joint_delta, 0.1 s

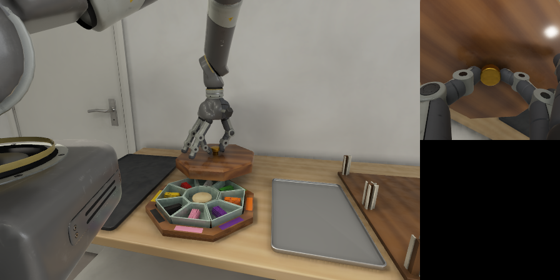R joints 54 56 46 87 -64 67 -126, 631 -252 945, 1 0 -100, -40 92 0, 24, tips 0 -24 175, 30 100 175, 0 23 178, -30 105 172. Torso joints 832. Base. Camera -155 -222 1193, 96 -1 -27, -2 -100 -2

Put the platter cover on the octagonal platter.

R546467524591489469537485t500527487i500498500m500457478r500497501 B500500500
